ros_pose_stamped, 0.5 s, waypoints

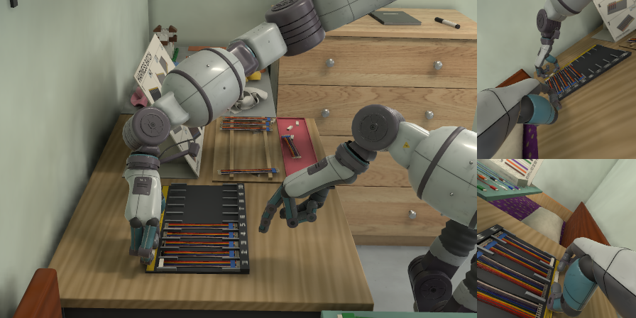R 753 219 5, -1 5 -100, 6 100 5, 16, tips 24 33 133, 26 84 135, 9 54 93. L 450 237 77, -1 1 -100, -100 -2 1, 0, tips 44 -96 117, 40 -136 150, 7 -50 81. Base. Camera 594 1237 697, -1 -91 -42, -100 0 3
right_pose: {position: {x: 0.7529, y: 0.2191, z: 0.0047}, orientation: {x: -0.030, y: -0.999, z: -0.023, w: 0.004}}
right_gripper: {position: 0.0161}
right_thumb: {thumb_x: 0.0243, thumb_y: 0.0325, thumb_z: 0.1334}
right_index: {index_x: 0.0255, index_y: 0.0837, index_z: 0.1353}
right_middle: {middle_x: 0.0089, middle_y: 0.0543, middle_z: 0.0930}
left_pose: {position: {x: 0.4500, y: 0.2372, z: 0.0775}, orientation: {x: 0.714, y: -0.700, z: -0.009, w: 0.001}}
left_gripper: {position: 0.0000}
left_thumb: {thumb_x: 0.0439, thumb_y: -0.0959, thumb_z: 0.1169}
left_index: {index_x: 0.0402, index_y: -0.1363, index_z: 0.1498}
left_middle: {middle_x: 0.0072, middle_y: -0.0497, middle_z: 0.0805}
base: {forward: 0.0000, left: 0.0000, turn_left: 0.000}

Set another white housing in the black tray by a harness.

right_pose: {position: {x: 0.7544, y: 0.2162, z: 0.0041}, orientation: {x: -0.037, y: -0.999, z: -0.028, w: 0.004}}
right_gripper: {position: 0.0164}
right_thumb: {thumb_x: 0.0245, thumb_y: 0.0330, thumb_z: 0.1336}
right_middle: {middle_x: 0.0089, middle_y: 0.0543, middle_z: 0.0931}
left_pose: {position: {x: 0.4500, y: 0.2371, z: 0.0777}, orientation: {x: 0.714, y: -0.700, z: -0.009, w: 0.001}}
left_thumb: {thumb_x: 0.0438, thumb_y: -0.0960, thumb_z: 0.1168}
left_index: {index_x: 0.0404, index_y: -0.1356, index_z: 0.1494}
left_middle: {middle_x: 0.0073, middle_y: -0.0498, middle_z: 0.0804}
base: {forward: 0.0000, left: -0.0001, turn_left: 0.000}
